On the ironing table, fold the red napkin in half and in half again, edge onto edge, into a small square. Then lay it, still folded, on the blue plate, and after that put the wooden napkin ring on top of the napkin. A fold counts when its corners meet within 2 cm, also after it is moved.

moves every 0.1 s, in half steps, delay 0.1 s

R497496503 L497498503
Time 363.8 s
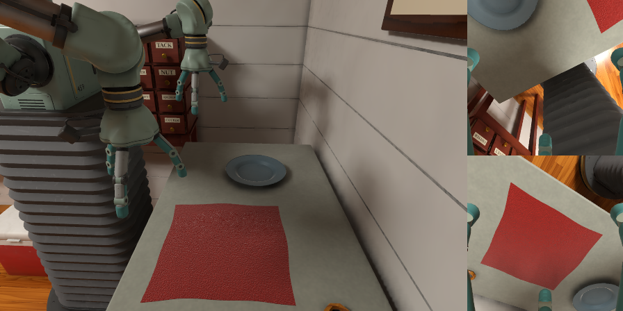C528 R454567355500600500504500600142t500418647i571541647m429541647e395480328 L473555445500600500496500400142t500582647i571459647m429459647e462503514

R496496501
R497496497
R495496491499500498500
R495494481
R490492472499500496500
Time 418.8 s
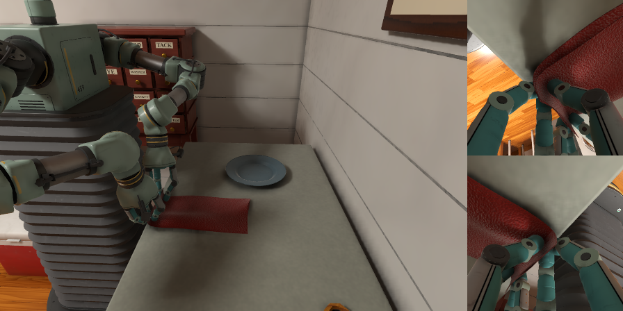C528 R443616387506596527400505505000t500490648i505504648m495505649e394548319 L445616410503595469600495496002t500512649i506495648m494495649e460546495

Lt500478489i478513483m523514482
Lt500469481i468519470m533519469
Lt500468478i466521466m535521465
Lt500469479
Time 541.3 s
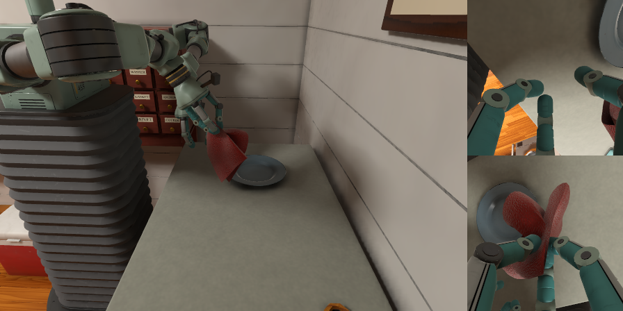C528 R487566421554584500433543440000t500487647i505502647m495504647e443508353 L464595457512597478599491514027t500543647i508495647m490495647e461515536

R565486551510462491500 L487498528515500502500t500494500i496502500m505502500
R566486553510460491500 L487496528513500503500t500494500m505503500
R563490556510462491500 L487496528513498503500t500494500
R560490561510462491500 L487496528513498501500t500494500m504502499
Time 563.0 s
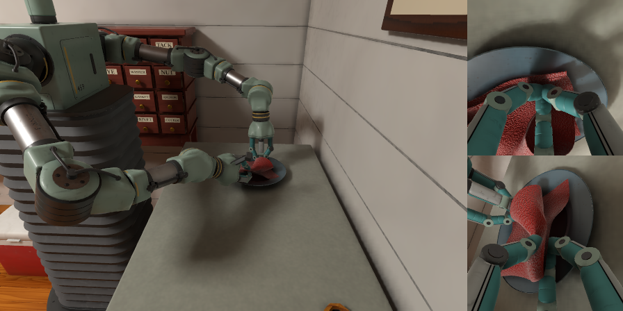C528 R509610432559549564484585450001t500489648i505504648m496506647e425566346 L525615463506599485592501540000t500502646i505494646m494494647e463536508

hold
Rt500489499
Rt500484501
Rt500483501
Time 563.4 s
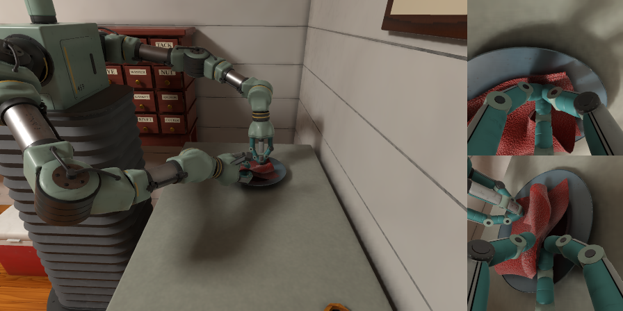C528 R509610432559549564484585449010t500478646i507503647m492505647e425566346 L525615463506599485592500540000t500502646i505494646m495494647e463536508

Rt500482501
Rt500482500
hold
Rt500493499
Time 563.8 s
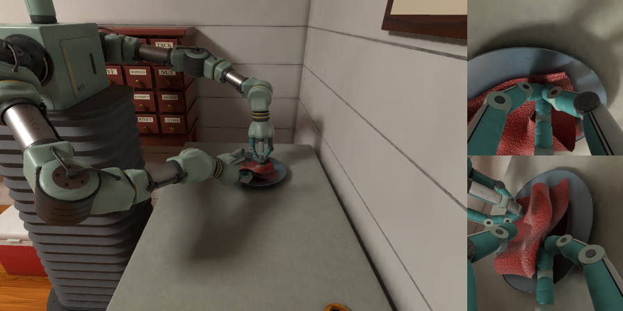C528 R508610432559549564484585449025t500455647i508504647m492505647e425566346 L525615463506599485592500540000t500502646i505494646m495494647e463536508

hold
hold
hold
hold
R499498504
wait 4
R487498491
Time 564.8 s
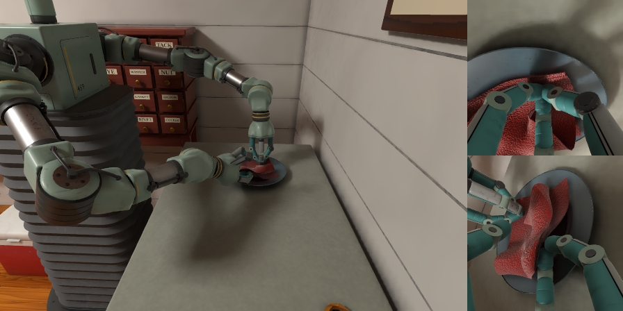C528 R509610432559549564484585449028t500451646i508504647m492504647e425566346 L525615463506599485592500540000t500502646i505494646m495494647e463536508

R475494478498502501500
R464486466492502502500e477482467 L498502509
R462472465486502504500e482470465
R470458473475504509500e503454474
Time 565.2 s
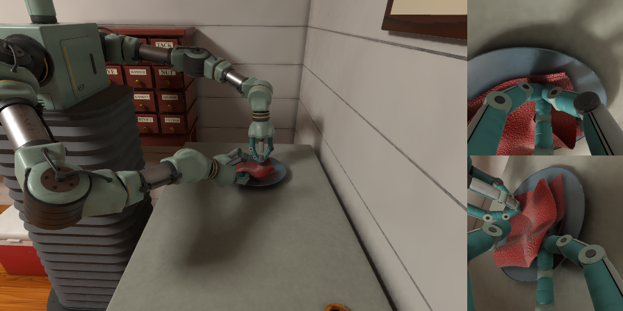C528 R505609428559551563483584448028t500451646i507504647m492504647e423565343 L525615463506599485592500540000t500502646i505494646m495494647e463536508

R482450486466506513500
R495450497462502519500
R505460503464498526500
R509472504467492532500
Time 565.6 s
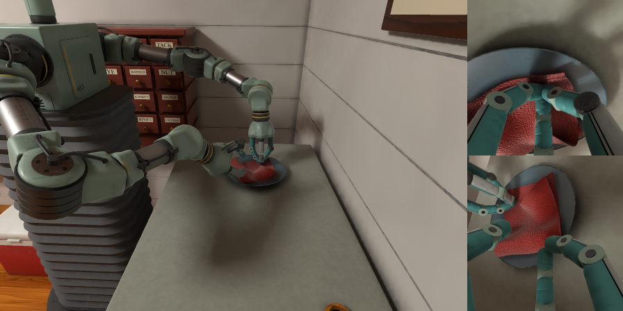C528 R502602425556565551476571434028t500451646i507504647m492504647e425557340 L525615463506599485592500540000t500502646i505494646m495494647e463536508

R514478505470490535500
R516482506472490536500
R519482507473490538500
R519486509473488538500
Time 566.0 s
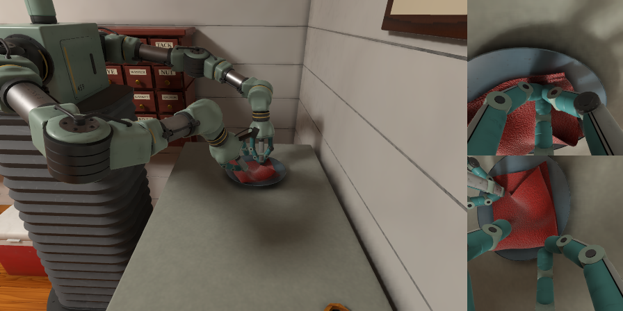C528 R505599425539583541468554422028t500451646i507504647m492504647e436545346 L525615463506599485592500540000t500502646i505494646m495494647e463536508

R519486509473488538500
R517488510474490536500
R515488508479492530500
R508490506487494520500
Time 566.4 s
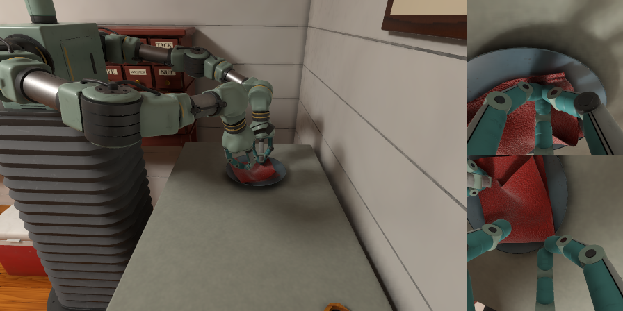C528 R507598426517594529463534413028t500451646i507504647m492504647e447535358 L525615463506599485592500540000t500502646i505494646m495494647e463536508

hold
R499496502
R499498502498500501500
hold
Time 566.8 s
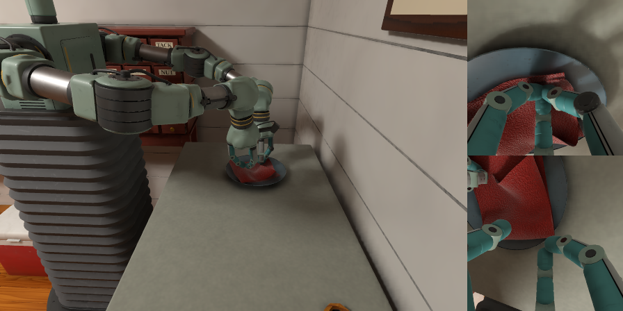C528 R508597426510596526463528411028t500451646i507504647m492504647e450532364 L525615463506599485592500540000t500502646i505494646m495494647e463536508

hold
L497486505
L498474507
L499458511500502500500
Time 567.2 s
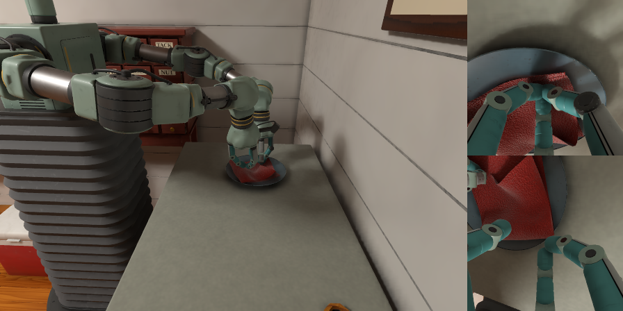C528 R508597426510596525463527411028t500451646i507504647m492504647e450531364 L525615463506599485592500540000t500503646i505494646m495495647e463536508

L498448515501508498500
L500444523502516493500
L504446530504524491500
L507454535504526491500t500475481
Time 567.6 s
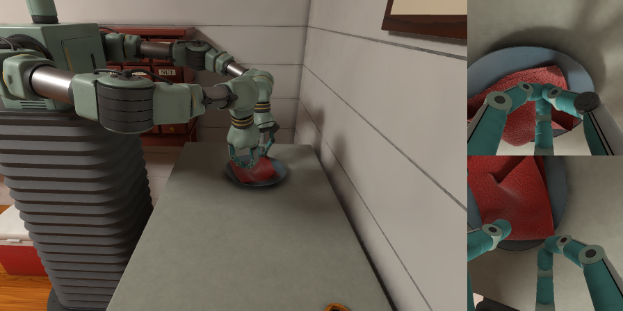C528 R508597426510596525463527411028t500451646i507504647m492504647e450531364 L526607466508599486594498535000t500503646i505494646m495495647e464531512

L506460531504524493500
L504474524503516495500
L499484513t500480485i476516479m525516478
Lt500486490i483512487m518512486
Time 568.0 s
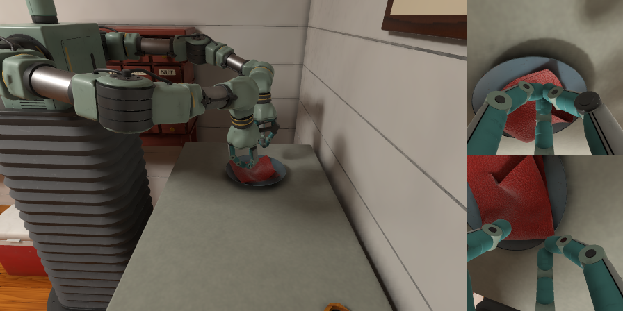C528 R508597426510596525463527411028t500451646i507504647m492504647e450531364 L527601471510599487597493523000t500503646i505495646m495495646e464526517

Lt500492495i491507493m510507493
Lt500498498i498501498m502501498
Lt500498498i498501498
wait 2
L494496500
hold
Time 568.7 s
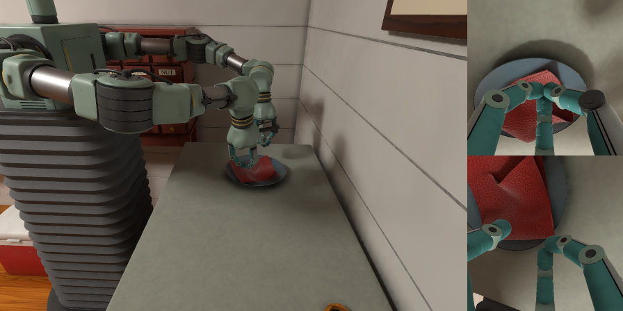C528 R508597426510596525463527411028t500451646i507504647m492504647e450531364 L527601471510599487597493523000t500506646i507495646m493495646e464525517

hold
hold
R488500518500494494500t500504500i496498500m504498499 L491498496496498501500
R480504534501488489500t500505500 L483500490491494505500
R473510553502482483500m504498499 L474502482486490508500
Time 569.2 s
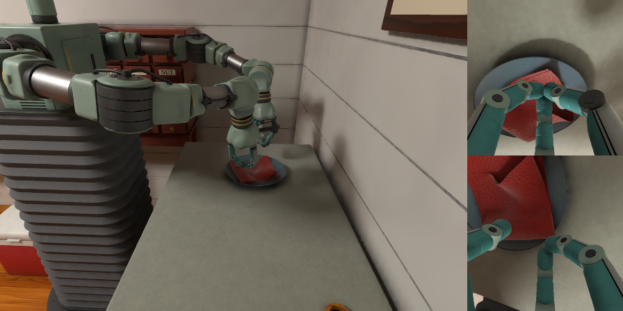C528 R508597427511596525464527411027t500452646i507504647m493504647e450531364 L527601470510599486597494523000t500506646i507495646m493495646e464525518

R469514562501478479500t500505500 L471504479484486510500
R469520568501478479500t500505500 L470506475482486511500
R471524568501480479500t500505500 L472510474480484511500
R474530565501484481500t500505500 L472516474480484511500
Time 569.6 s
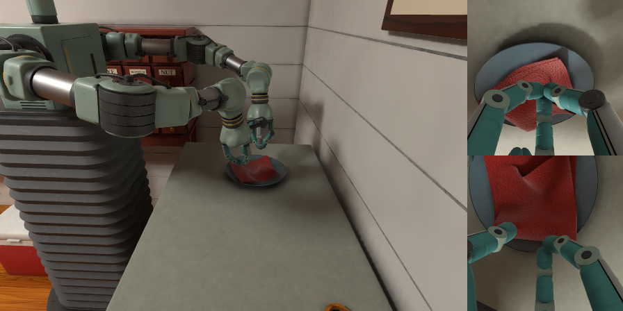C528 R504600436518595527477531408021t500458647i506502648m493503648e450534365 L523602467506598479596501530000t500506646i507495646m493495646e464527520

R476534564499486482500t500505500 L472520472482484509500
R482532555500490484500t500505500 L475520476486488508500
R485528545501492487500t500505500 L480516480487490506500
R489518528t500505500 L487512489
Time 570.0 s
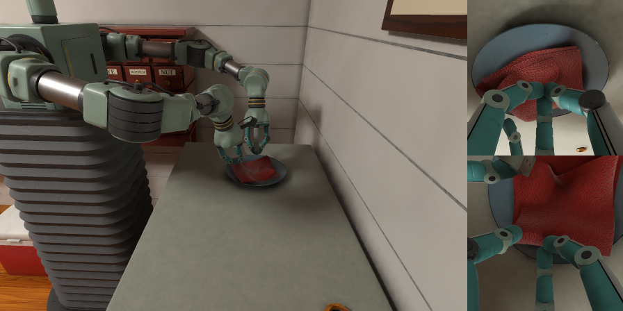C528 R501606447525592529489533406017t500464647i506502648m493503648e452538369 L519605462503595469592510537000t500506646i507495646m493495646e463531523

Rt500505500 L492504494
Rt500505500
R498498501t500505500
R498498501t500505500
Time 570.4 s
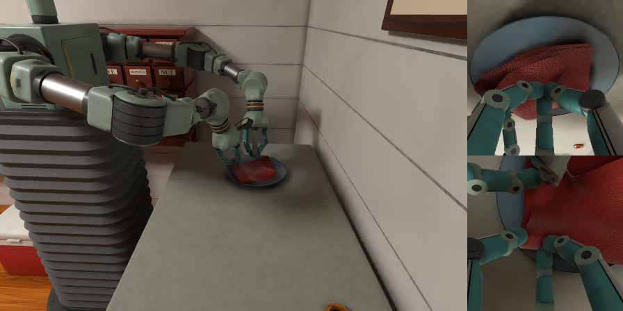C528 R500608450528591530492533406013t500470647i506502648m493503648e452541371 L518607460502594466591513539000t500506646i507495646m493495646e463533524

Rt500505500
Rt500505500
Rt500505500i494498499m507497499
Rt500505500
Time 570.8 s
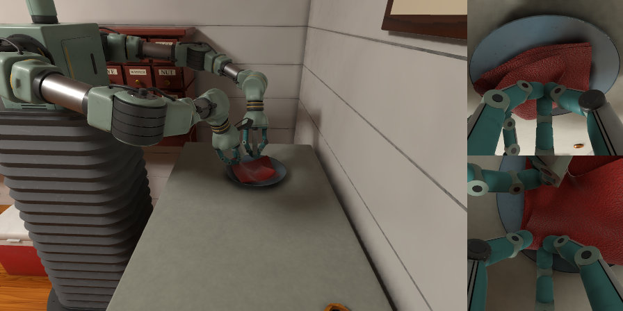C528 R500608450527591530492533406009t500477647i506502648m493503648e452541371 L518607460502594466591513539000t500506646i507495646m493495646e463533524

Rt500505500
R497496497t500505500
Rt500505500 Lm504502498
Rt500505500
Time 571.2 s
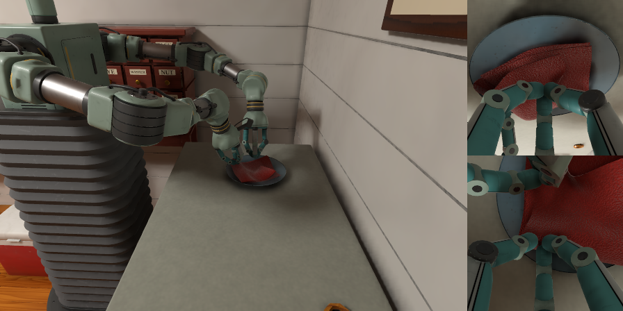C528 R500608450527591530492533406004t500483647i506501649m494502649e452541371 L518607460502594466591512539000t500506646i507495646m493495646e463533523

Rt500505500
Rt500505500
Rt500505500
Rt500506499 Li497503498
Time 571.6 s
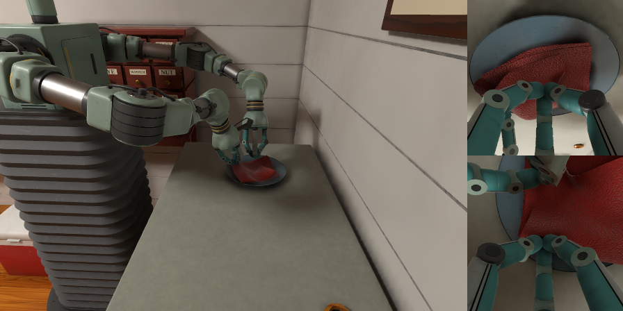C528 R500608450527591530492533406000t500488647i506501649m494502649e452541370 L518607460502594466591512539000t500506646i507495646m493495646e463533523

R500502500t500506499 L496502499
R505510503t500507499 L495512497
R509518504499498498500t500507499 L495522495
R512520505t500508499 L495528495
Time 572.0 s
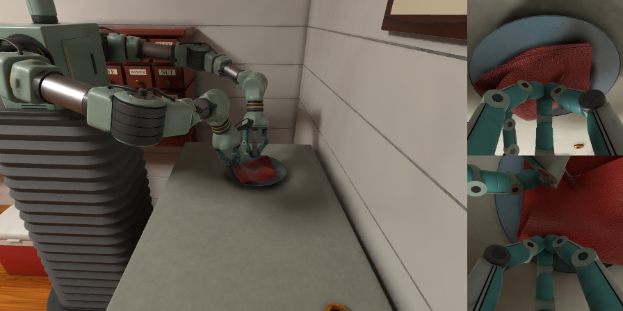C528 R500609450528591530492533406000t500491648i506503650m494503650e452541371 L518608460502594466591512539000t500506646i507495646m493495646e463534523

R511522503t500506497i490495494m510494494 L495528495
R509520504t500514492i479488486m520487486 L492528494501498502500
R505516503t500524484i468481474m531481474 L492522494
Rt500530478i462478463m538477463
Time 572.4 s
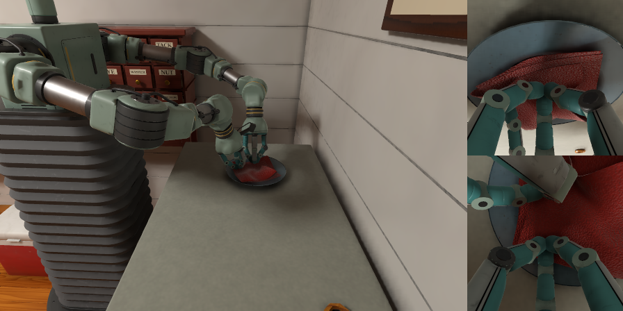C528 R502613450528591530493533406000t500494648i506504650m494504650e452544373 L518613459502594466591513539000t500506646i507495646m493495646e463537521

R498502501t500529479 L496502499
Rm537478463
Lm504503498
hold
Lt500496498
hold
